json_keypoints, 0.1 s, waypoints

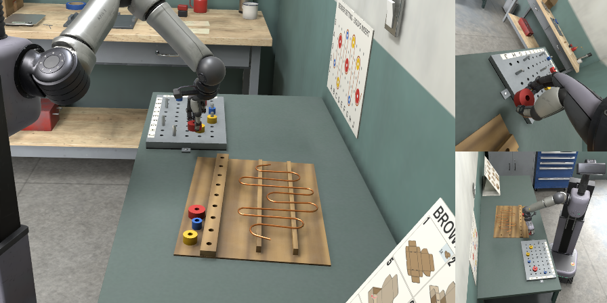R 378 -350 92, 0 0 -100, 80 60 0, 29, tips 13 17 104, 21 59 105, 5 59 105, -8 36 47. Base. Camera -938 -889 689, 86 29 -43, 34 -94 4
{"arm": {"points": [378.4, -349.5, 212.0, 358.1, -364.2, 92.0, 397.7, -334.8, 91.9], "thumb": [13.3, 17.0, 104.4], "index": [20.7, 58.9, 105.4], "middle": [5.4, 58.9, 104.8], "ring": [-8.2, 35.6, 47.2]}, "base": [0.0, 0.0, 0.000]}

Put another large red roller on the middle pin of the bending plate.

{"arm": {"points": [483.1, -290.5, 212.0, 470.1, -300.5, 91.8, 498.1, -279.8, 92.1], "thumb": [15.3, 34.2, 100.3], "index": [19.2, 49.1, 103.1], "middle": [5.3, 52.0, 102.3], "ring": [-8.2, 35.2, 47.6]}, "base": [0.0, 0.1, 0.000]}
